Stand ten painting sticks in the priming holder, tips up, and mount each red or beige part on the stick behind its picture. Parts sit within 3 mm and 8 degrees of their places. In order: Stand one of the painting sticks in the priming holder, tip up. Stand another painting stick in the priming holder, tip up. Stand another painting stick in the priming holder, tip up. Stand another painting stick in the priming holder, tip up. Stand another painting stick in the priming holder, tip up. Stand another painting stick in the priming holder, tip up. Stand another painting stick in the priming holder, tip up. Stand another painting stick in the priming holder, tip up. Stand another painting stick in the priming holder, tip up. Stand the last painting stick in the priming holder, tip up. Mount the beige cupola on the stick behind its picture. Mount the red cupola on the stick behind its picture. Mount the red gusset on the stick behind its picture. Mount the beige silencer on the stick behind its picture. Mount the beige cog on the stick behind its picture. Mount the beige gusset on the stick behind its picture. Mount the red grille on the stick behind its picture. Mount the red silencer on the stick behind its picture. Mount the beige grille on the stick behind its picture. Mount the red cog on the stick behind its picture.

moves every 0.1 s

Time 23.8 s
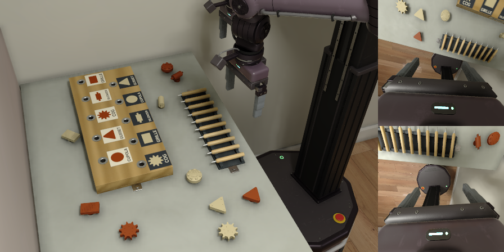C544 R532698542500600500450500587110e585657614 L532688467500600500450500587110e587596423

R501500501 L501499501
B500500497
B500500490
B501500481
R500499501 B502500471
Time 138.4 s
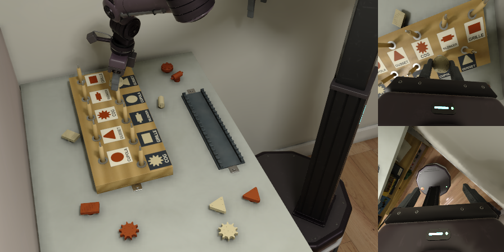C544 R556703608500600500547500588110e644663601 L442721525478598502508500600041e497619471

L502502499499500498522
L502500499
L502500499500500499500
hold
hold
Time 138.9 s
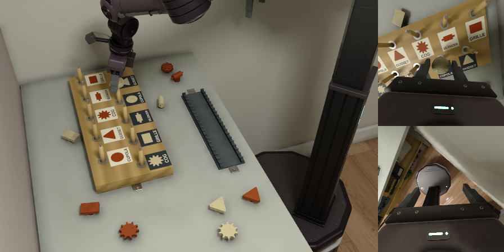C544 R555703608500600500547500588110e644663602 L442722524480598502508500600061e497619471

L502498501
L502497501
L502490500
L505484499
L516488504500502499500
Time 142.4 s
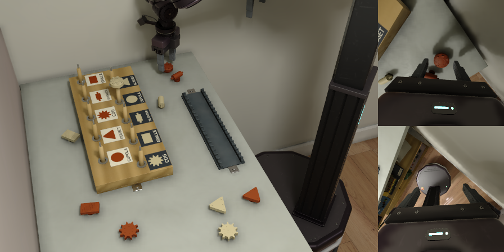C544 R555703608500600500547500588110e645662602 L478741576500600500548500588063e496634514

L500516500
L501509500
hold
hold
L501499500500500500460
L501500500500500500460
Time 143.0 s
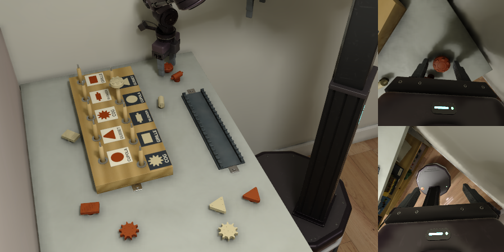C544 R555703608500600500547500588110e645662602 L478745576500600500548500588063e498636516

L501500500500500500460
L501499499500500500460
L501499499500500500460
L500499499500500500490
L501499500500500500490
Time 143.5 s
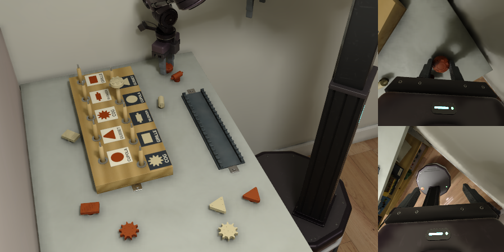C544 R555703608500600500547500588110e645662602 L478745576500600500548500588041e498636516

L501499500500500500490
hold
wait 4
L501491495
L501482489
L498477474500498500500
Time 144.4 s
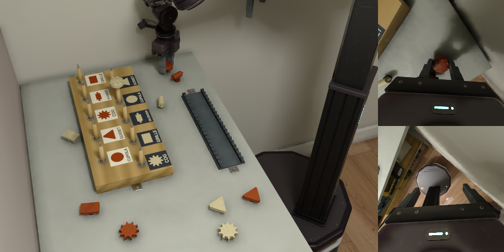C544 R555703608500600500547500588110e645662602 L478742574500600500548500588041e497635512

L494476460500496500500e490485458
L491478452500495500500e492483453
L489480449500495500500e497484454
L487483449500494500500e501485456
L486484449500494500500e504484459
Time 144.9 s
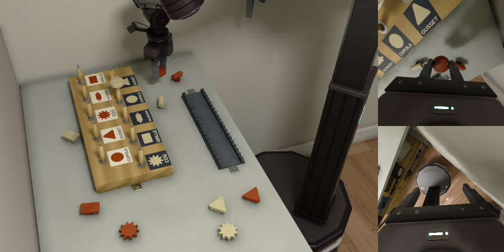C544 R555703608500600500547500588110e645662601 L473730549500600500540500592041e494626486

L486485449500495500500e506484462
L486486450500495500500e508483464
L485487450500494500500
L484487450500494500500
L484488449500495500500
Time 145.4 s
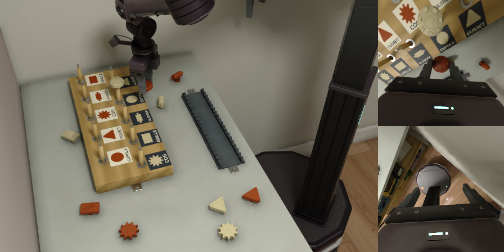C544 R555703608500600500547500588110e645662601 L464723521500600500530500596041e499617466

L484489449499495500500
L483489450499494500500
L483489450500494500500
L483490450500495500500
L482491449500495500500
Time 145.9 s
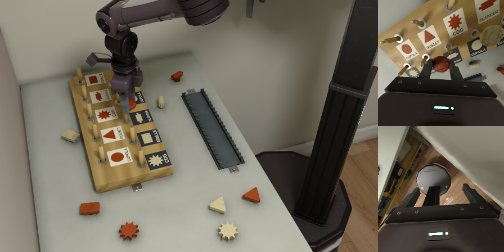C544 R555703608500600500547500588110e645662601 L454718492500600500520500598041e506610455

L481491449500494500500
L480492451499494500500
L480493453499495501500e498497501
L480496457500495501500e493499506
L482500469
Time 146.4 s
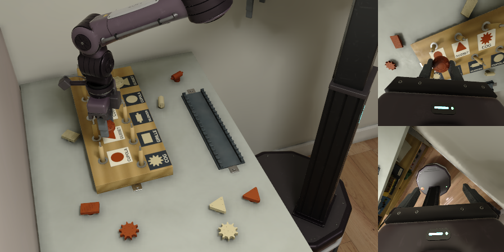C544 R555703608500600500547500588110e645662601 L443714465500600500509500600041e506608454

L487503484
L494505494
L499505499
L501503501499499500500
hold
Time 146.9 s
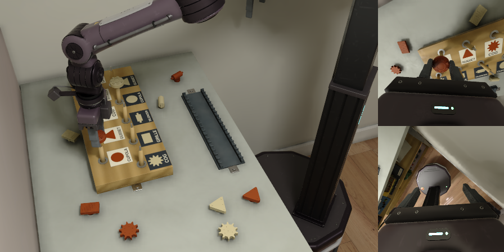C544 R555703608500600500547500588110e645662601 L438717461500600500508500600041e503611458

L502498501500500500500
hold
hold
hold
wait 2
L502498502
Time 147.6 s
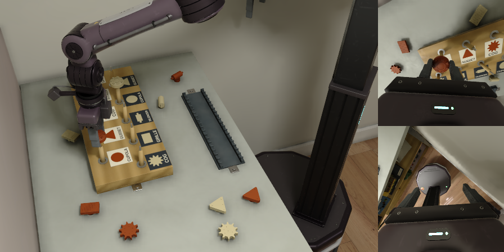C544 R555703608500600500547500588110e645662601 L439717461500600500508500600041e503611458

hold
hold
hold
L502502501
L503506501
L503509501
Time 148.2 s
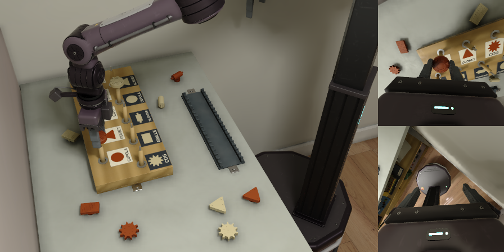C544 R555703608500600500547500588110e645662601 L439719462500600500508500600041e503611458

L502511501
L502513501
L502515501
L502516500
L503519500
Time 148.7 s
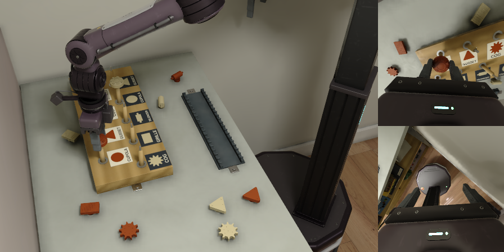C544 R556703608500600500547500588110e644662601 L439721462499600500508500600041e502614461

hold
hold
hold
L502510501
L503502501501501498523
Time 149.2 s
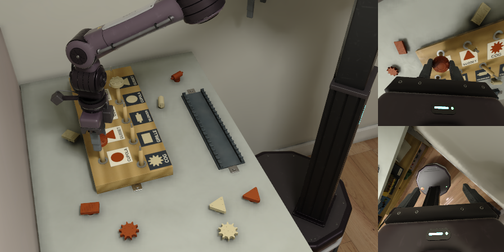C544 R556703608500600500547500588110e644662601 L439721462500600499508501600041e502614460

L502500501501500499500
hold
hold
L504496501
hold
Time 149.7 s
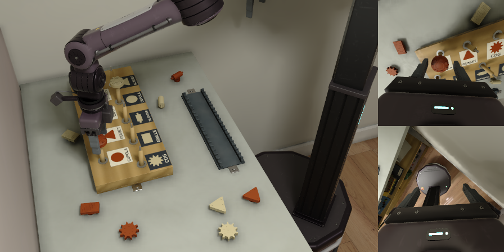C544 R555703608500600500547500588110e645662601 L439721462500600500508500600064e503613459

L502497500
L502491500
L506484499
L520487495500497501500
L536494491500494502495
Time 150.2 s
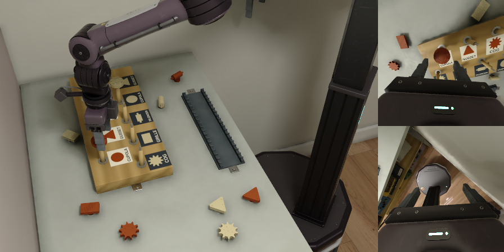C544 R555703608500600500547500588110e645662601 L445717460499600500505500600064e507609453

L548500488500492503500
L552503487500490503500
L553505488501489503500
L552506488501489503500
L552506488500489503500
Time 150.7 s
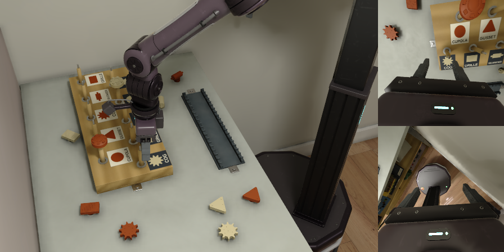C544 R555703608500600500547500588110e645662601 L473719453493600499485500599059e523595439

L552506487499489503500
L553507486499489503500e520481492
L553508486500489503500
L552508487500488503500
L552508486499489503500
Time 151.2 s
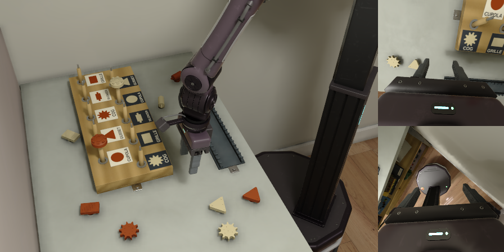C544 R555703608500600500547500588110e644663601 L501724446488599496464500593059e533585435

L552508486499489503500
L552509487499489503500
L552510487498489503500
L551510486498489503500
L548510487499490503500
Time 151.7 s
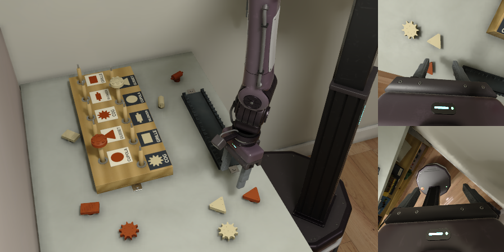C544 R555703608500600500547500588110e644663601 L529729438485598490445500583059e532585436

L543511488499491503500
L534510492499494502500e486524505
L523509495499497501500
L512507498
L504506500
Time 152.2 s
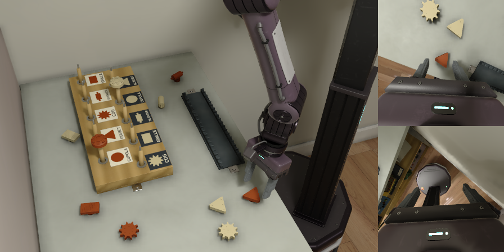C544 R555703608500600500547500588110e644662601 L542735434483598488438499579059e527595437

hold
L501501501
hold
hold
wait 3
L500499500
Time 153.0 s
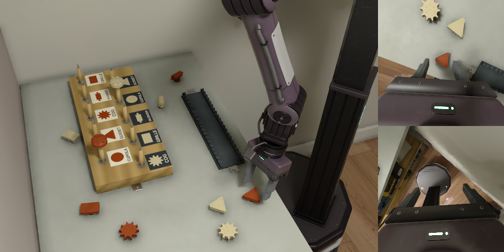C544 R555703608500600500547500588110e644662601 L542735434483598487439500579059e526597437

hold
hold
hold
L500506501
L499513501
L499518501
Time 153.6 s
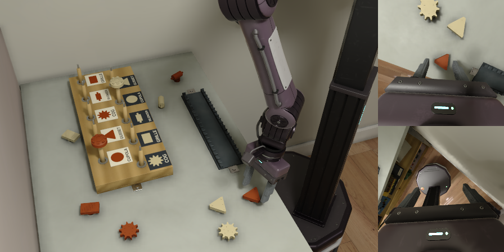C544 R555703608500600500547500588110e644662601 L542739434483598487439500579059e525599438

L499520501
L500516501
L501509501e500509501
L501504501e502503499
hold
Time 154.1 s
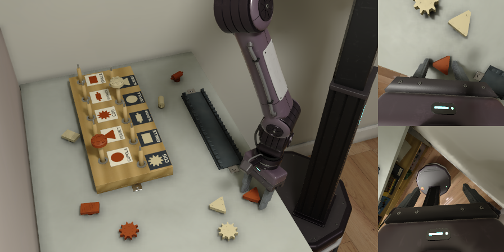C544 R555703608500600500547500588110e644662601 L541746435483598487439500579059e524607440

hold
L500499501500500500460
L501499500500500500460
L501499500500500500460
hold
L501499501500500500460
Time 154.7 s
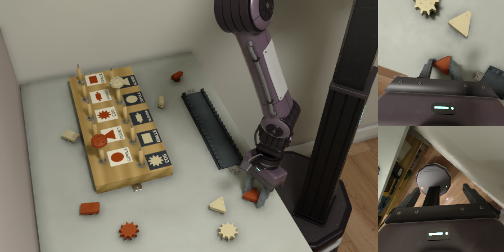C544 R555703608500600500547500588110e644662601 L541745434484598487439500579038e525607440

L501500501500500500490
L500500501500500500490
L500500500500500500490
hold
L501500500
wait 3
L499490502
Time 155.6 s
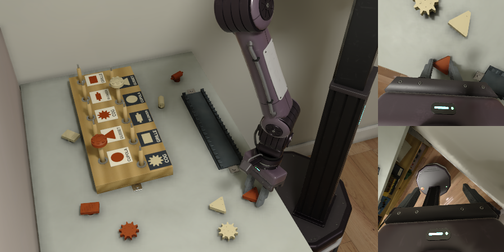C544 R555703608500600500547500588110e644662601 L541745435484598487439500579038e524607440

L495481503500502500500
L485478507500507500500
L475478512500512500500
L468480515500516500500
L464483517500519500500
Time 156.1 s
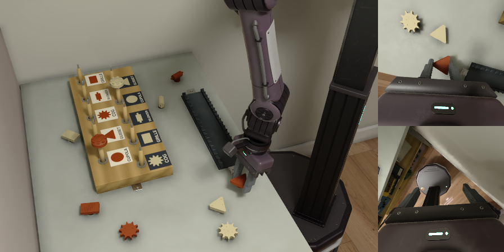C544 R555703608500600500547500588110e644662601 L531735439482598490453500588038e527593437

L463485517500519500500
L464486516500519500500
L464487517500519500500
L463488517500519500500
L463489518500519501500
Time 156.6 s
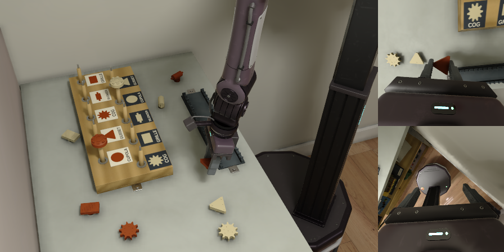C544 R555703608500600500547500588110e644662601 L510728448480598497488500599038e529585437

L463489517500519501500
L463490517500519500500
L463490517500519500500
L463491518500519500500
L464491517500519500500
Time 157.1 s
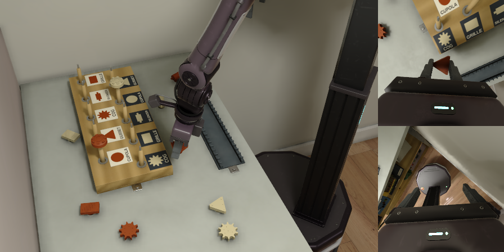C544 R555703608500600500547500588110e644662601 L489722458480598505525500597038e529585437

L463491517500519500500
L463491517500519500500
L463492517500519500500
L463492518500519500500
L464493518500519500500
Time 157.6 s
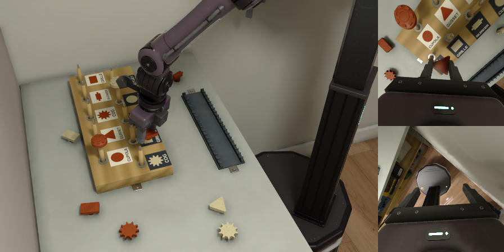C544 R555703608500600500547500588110e644662601 L467718467484598512558500581038e524593439

L463493517499519501500
L463494517499519501500
L464494517500518500500
L463494517500519500500
L463495517500519500500e474523526
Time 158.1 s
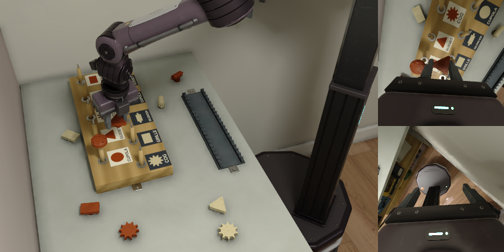C544 R555703608500600500547500588110e645662601 L446715476489598517583500555038e514606446

L465497517500518500500
L468498515499515501500
L476502512499510501500
L482504508500505501500
L491504504500502501500
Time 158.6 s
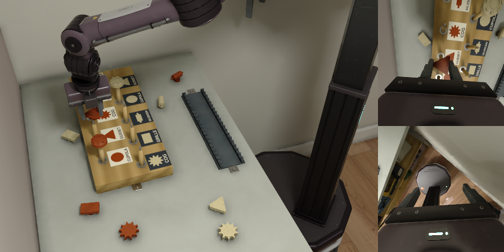C544 R555703608500600500547500588110e645662601 L430716483493598519594500534038e502615461

L499504501
hold
L502500500500500500500
hold
hold
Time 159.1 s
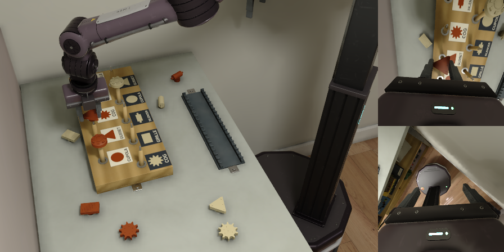C544 R555703608500600500547500588110e645662601 L429718483493598519594500534038e501616463

hold
hold
L502499500
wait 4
L502498501
hold
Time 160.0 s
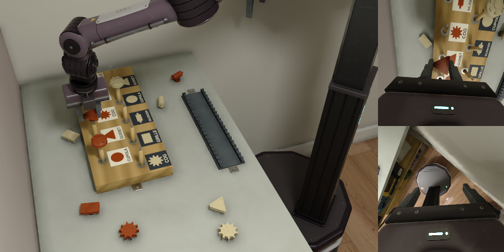C544 R555703608500600500547500588110e645662601 L429718483493598519594500534038e501616463

hold
hold
L503501501
L503504501500501499500
L503508501
L502511501
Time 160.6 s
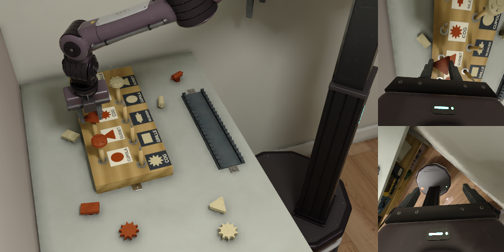C544 R555703608500600500547500588110e645662601 L430720484494598519594499533038e500617465

L502513501
L502513500
L503516500
L503519500499500500500
L503520500
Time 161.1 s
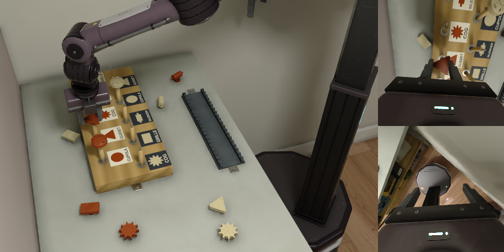C544 R556703608500600500547500588110e644662601 L429721484492598520594501534038e499619467

hold
hold
L503510500
L503502500499501499522
L502500500
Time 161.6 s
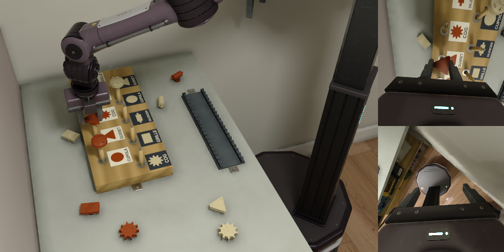C544 R555703608500600500547500588110e644662601 L429721484493598520594500533038e500618466

hold
hold
L503499501
hold
L502497500
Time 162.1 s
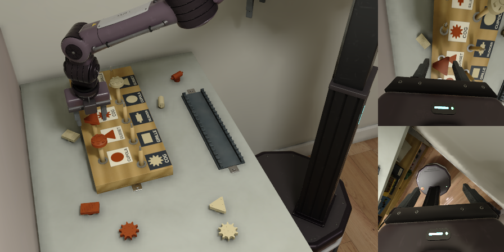C544 R555703608500600500547500588110e645662601 L430722484493598519594500533060e500618465

L502490500
L504482501
L514482511499501499500
L526487523497503499481
L534495531496505499500
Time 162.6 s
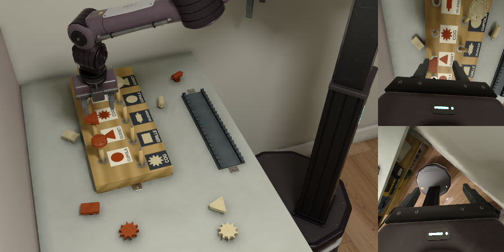C544 R555703608500600500547500588110e645662601 L437715490495598517595500530060e504614458

L537502535496505499500
L537507536496505499500
L537510536496505498500e497503504
L537512535495506498500
L536512536495506499500
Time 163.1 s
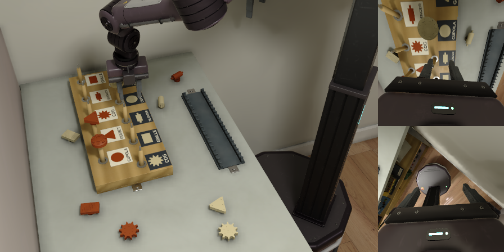C544 R555703608500600500547500588110e645663601 L457720510499600508598500520041e505615458

L537514535496505499500
L536515534496505499500
L533517532496505499500
L530518528496505500500
L522516520497504500500
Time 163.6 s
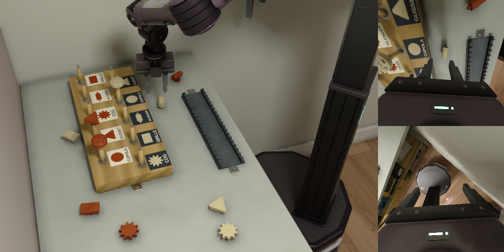C544 R555703608500600500547500588110e645662601 L474729527500600501599500511041e502623466

L513513512
L506510505
L503506502500500500500
hold
L501500500
hold
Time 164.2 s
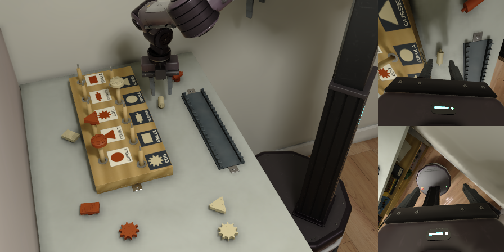C544 R555703608500600500547500588110e645662602 L476733529500600500600500510041e501627470

hold
hold
L500505500
L499512500500501501500
L500519500
L500521500
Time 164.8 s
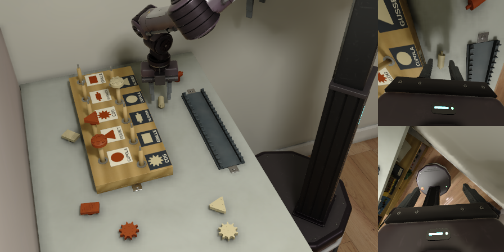C544 R555703608500600500547500588110e645662602 L476740529500600500600500509041e502629471

L501517499
L501509500
L501503500
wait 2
L502499501500500500460
hold
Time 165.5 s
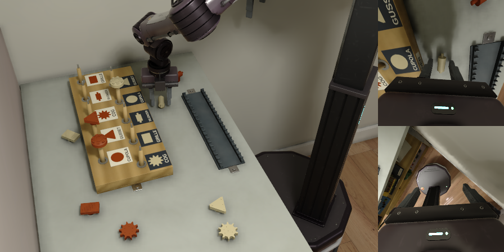C544 R555703608500600500547500588110e645662602 L475744529500600500600500509041e502631473

hold
hold
hold
hold
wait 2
L500491499
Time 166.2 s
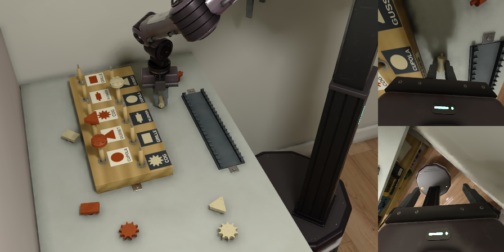C544 R555703608500600500547500588110e645662602 L476744529500600500600500509018e502631473

L498482497500499500500
L490474490500496500500
L484470482500494500500e497481487
L478467476500493500500
L475468473499492500500
